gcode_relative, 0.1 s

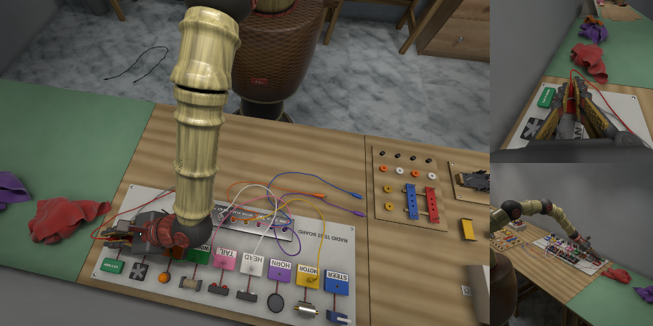R 814 -290 69, 18 -85 -50, -98 -21 0, 11. Base. Camera 817 70 680, -41 -9 -91, -18 98 -1

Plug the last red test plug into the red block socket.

G91 G1 X-0.5 Y1.0 Z-0.6 A0.0 B0.0 C0.0 S0.0
